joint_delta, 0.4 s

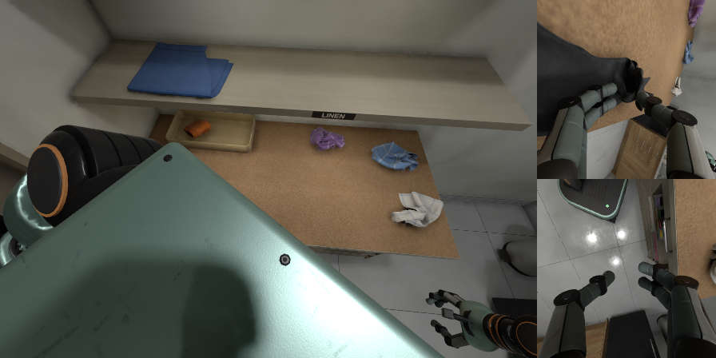R joints -18 45 121 47 -91 -3, 340 -343 988, 4 10 -99, 91 41 7, 32, tips 0 -25 145, 12 24 147, -12 24 146. L joints -53 29 95 135 -23 52, 207 302 847, 67 -41 -62, 53 -32 78, 27, tips 0 23 145, 12 -21 147, -12 -22 146. Torso joints 891. Base. Head 40 62. Camera 100 41 1633, 36 30 -88, 64 -77 0

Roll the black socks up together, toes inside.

R500500500500500500501t500500500i500500500m500501500 L467533576231574794499t500500500i500500500m500500500 B500500500
